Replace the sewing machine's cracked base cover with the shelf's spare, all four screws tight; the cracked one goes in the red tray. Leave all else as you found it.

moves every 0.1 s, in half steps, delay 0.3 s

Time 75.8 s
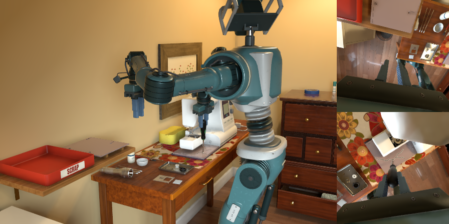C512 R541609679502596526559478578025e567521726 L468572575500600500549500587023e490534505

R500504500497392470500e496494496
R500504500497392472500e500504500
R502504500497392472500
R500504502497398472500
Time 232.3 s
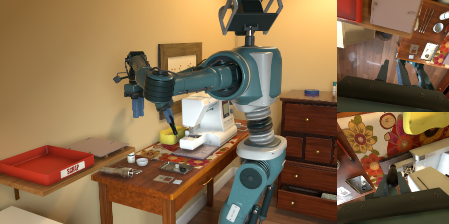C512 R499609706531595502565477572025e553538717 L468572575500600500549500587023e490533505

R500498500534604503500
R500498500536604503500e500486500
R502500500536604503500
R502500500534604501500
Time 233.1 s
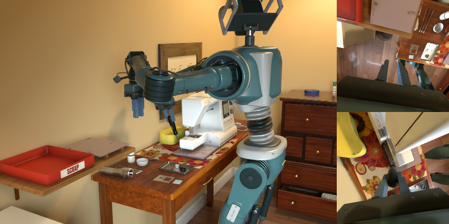C512 R500609706532595501563480425025e553536717 L468572575500600500549500587023e490533505

R500500498534604501500
R500500500536604503500
R500500498536604503500
R500500500536604503500e498486498
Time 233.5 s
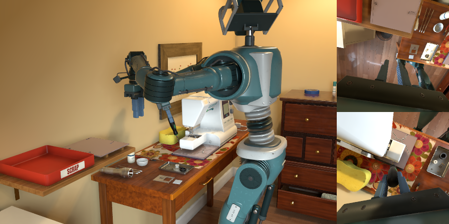C512 R500609706532595501490505401025e553535717 L468572575500600500549500587023e490533505

R500500500536604501500
R498498498534604503500
R498500498534604503500
R500500500534604501500
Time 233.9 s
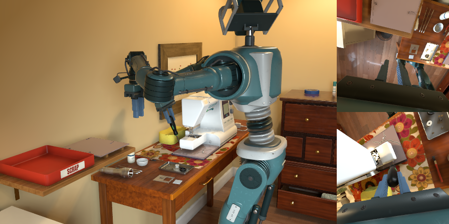C512 R500609706532595502424527441025e552533717 L468572575500600500549500587023e490533505

R500500500536604501500
R500500500536604501500
R498498500536604503500
R498500500534604503500
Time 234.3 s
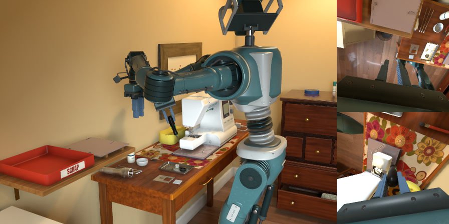C512 R500609705532595501405531509025e552532716 L468572575500600500549500587023e490533505

R500500500532596501500
R502504500520560500500
R502506500508522501500
hold
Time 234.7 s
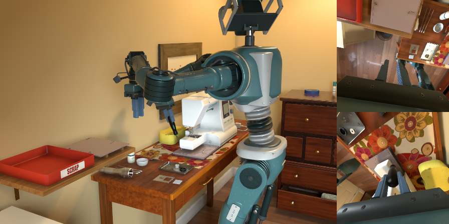C512 R499609705532595502448516584025e551531716 L468572575500600500549500587023e490533505

R502504502
hold
hold
R500504500486456499500
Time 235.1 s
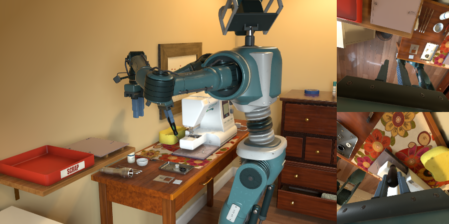C512 R500609705531595502457512589025e551531716 L468572575500600500549500587023e490533505

R498504500470412499500e498504498
R498504500464396497500
R500504500464394499500
R502504500464394499500
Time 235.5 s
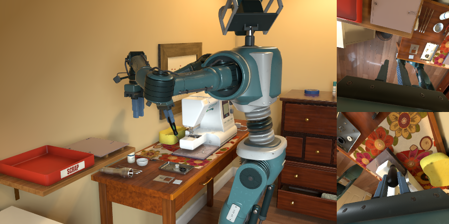C512 R499609705532595502432522570025e551531716 L468572575500600500549500587023e490533505

R502504500464396499500
R500504500464396499500
R500504500464394499500
R502504502464394499500
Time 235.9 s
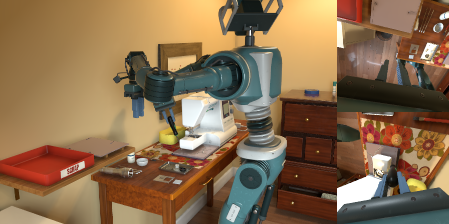C512 R499609705532595502405532494025e551533716 L468572575500600500549500587023e490533505

R502504502464396499500
R500504502464396499500
R500504502464396499500
R500504502464394499500
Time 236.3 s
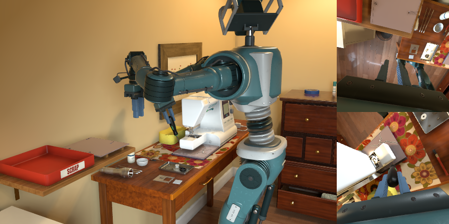C512 R500609705532595502441522423025e552535716 L468572575500600500549500587023e490533505

R500504502462394501500
R500504502464396501500
R500504502464396499500e502500502
R498504502464394499500
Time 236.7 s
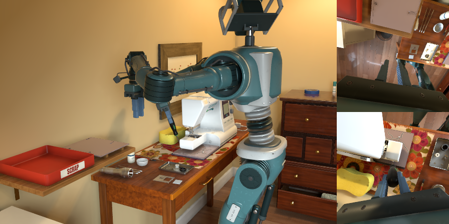C512 R500609706532595502514497401025e553536717 L468572575500600500549500587023e490533505

R498504502464394499500
R498504502464396499500
R498504502464396499500
R498504500464396499500
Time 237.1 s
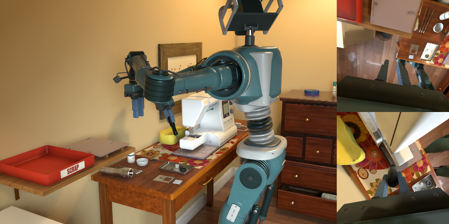C512 R499609706532595502573476436025e553536717 L468572575500600500549500587023e490533505

R498504500464396501500
R500504500464396501500
R498504500464396499500
R498504500464396499500
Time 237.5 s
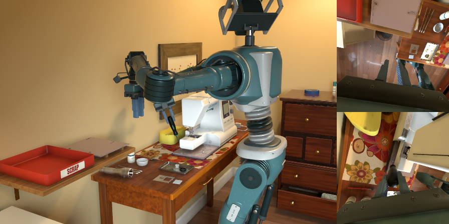C512 R499609706532595502592468523025e553538717 L468572575500600500549500587023e491533505

R498504500464396499500
R500504500464396501500
R500504500466402501500
R500500500478438502500
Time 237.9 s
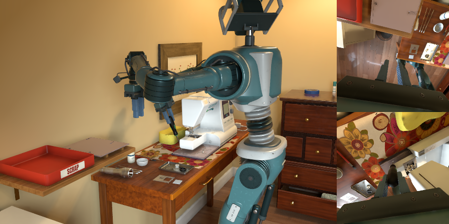C512 R499609706533595502546483587025e553539717 L468572575500600500549500587023e491533505

R498496500494484501500
R498496500514540503500e500490502
R500498500528582503500
R500498502534600503500
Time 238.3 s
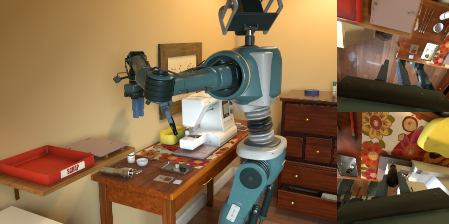C512 R499609706532595502502498600025e553540717 L468572575500600500549500587023e491533505

R500498502534604503500
R500500500536604503500
R500500500536604503500
R500500500534604501500
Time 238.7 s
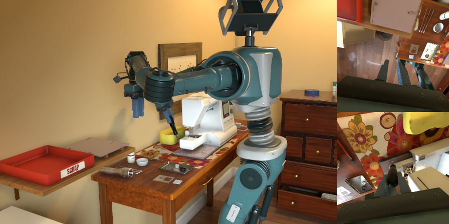C512 R499609706531595502565477572025e553538717 L468572575500600500549500587023e490534505

R502498500534604501500e496490498
R502498500534604501500
R502498500536604503500
R502500500536604503500
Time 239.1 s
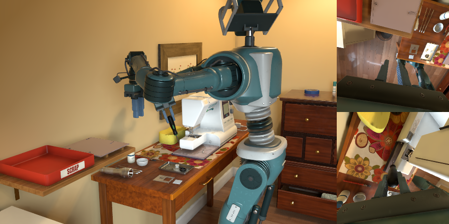C512 R499609706532595502595468508025e553538717 L468572575500600500549500587023e490534505

R500500500536604503500
R500500500534604503500
R500500498534604503500
R502500498534604501500
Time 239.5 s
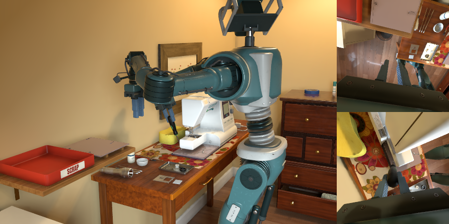C512 R500609706531595502570478432025e553536717 L468572575500600500549500587023e490534505

R502500498536604501500
R500500498536604501500
R500500500536604501500e498486496
R500498500536604503500
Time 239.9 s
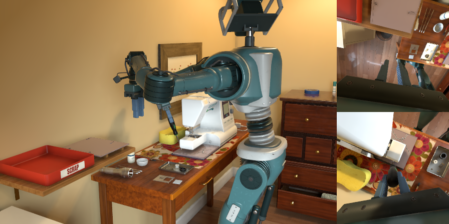C512 R500609706531595502491505401025e553535717 L468572575500600500549500587023e490534505

R498498500536604503500
R500500498534604503500
R500500500534604503500
R500500500534604501500
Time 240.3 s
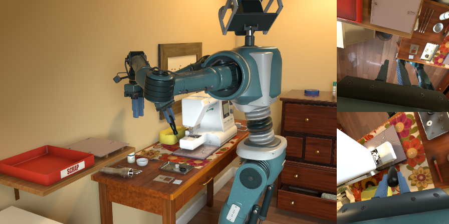C512 R500609705532595502424527440025e552533716 L468572575500600500549500587023e490533505

R498500500536606501500
R498500500536604503500
R500500500536604503500
R500500500534604503500
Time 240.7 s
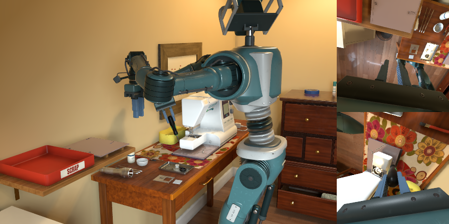C512 R500609705532595501406532509025e552532716 L468572575500600500549500587023e490533505

R500500500532596501500
R500502500520560500500
R502506500508522501500
hold
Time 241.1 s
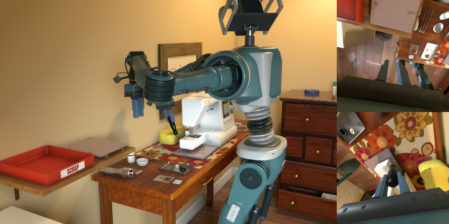C512 R499609706532595502448516584025e551531716 L468572575500600500549500587023e490533505

R500504500500500500500
hold
hold
R500504500484456499500
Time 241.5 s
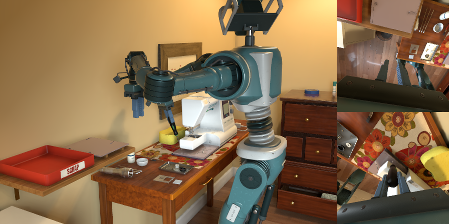C512 R499609705531595502457512589025e551531716 L468572575500600500549500587023e490533505

R500504500470412499500e500504500
R500504500464396499500
R500504500464394499500
R502504500464394499500
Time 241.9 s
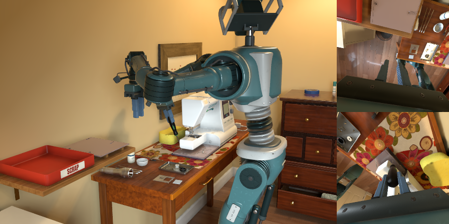C512 R499609705532595502432522570025e551531715 L468572575500600500549500587023e490534505

R502504500464394499500
R502504502464394499500
R500504502464394499500
R500504502464394499500
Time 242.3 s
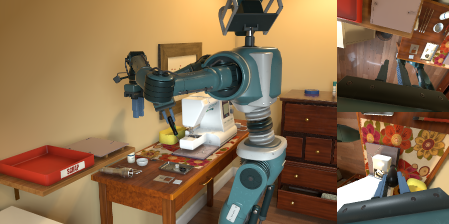C512 R500609705532595502405532495025e551533716 L468572575500600500549500587023e490534505

R500504502464394499500
R500504502464394499500
R500504502464396499500
R500504502464396499500e506502503
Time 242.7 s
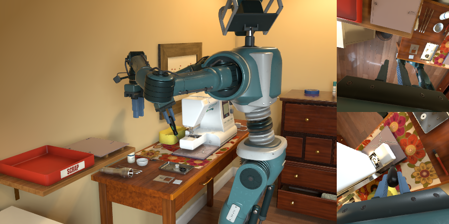C512 R500609705532595502433524430025e552534716 L468572575500600500549500587023e490534505

R500504502462394499500
R500504502462394501500
R500504502464396501500
R500504502464396499500
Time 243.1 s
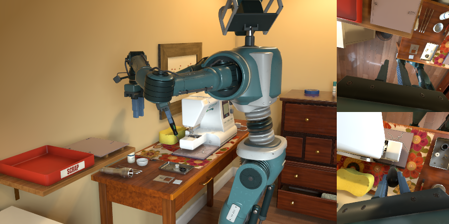C512 R500609706533595502514497401025e552536716 L468572575500600500549500587023e490533505

R498504502464394499500
R498504502464394499500
R498504502464396499500
R498504500464396499500
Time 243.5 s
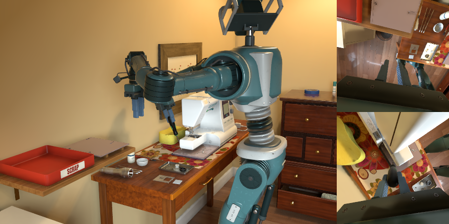C512 R499609706532595502579474444025e553537717 L468572575500600500549500587023e490533505

R498504500464396499500
R500504500464396501500e504498504
R500504500464396501500
R498504500464396499500
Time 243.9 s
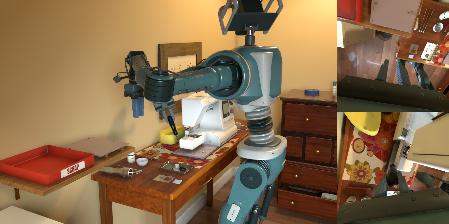C512 R499609706533595502592468523025e553538717 L468572575500600500549500587023e490533505

R498504500464396499500
R500504500464396499500
R500504500466402501500
R500500500480438502500
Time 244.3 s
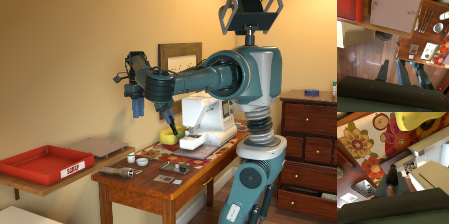C512 R499609706532595502546483587025e553538717 L468572575500600500549500587023e491533505

R498496500496486500500
R498496502514540501500
R500496502528582503500
R500498500534600503500
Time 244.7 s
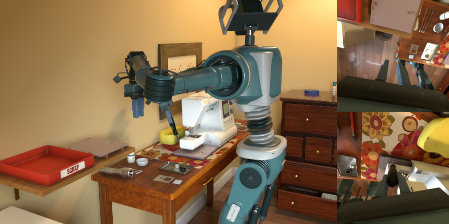C512 R499609706532595502503497600025e553539717 L468572575500600500549500587023e491533505

R500500500536604503500
R500500500536604501500e498492498
R502498502534604501500
R502498500534604503500
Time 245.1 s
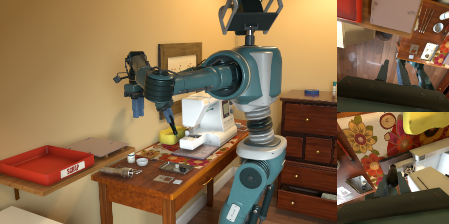C512 R499609706531595502558479579025e553538717 L468572575500600500549500587023e491533505

R502500500534604503500
R502500500534604503500
R500500500536604501500
R500500500536604501500e496488496
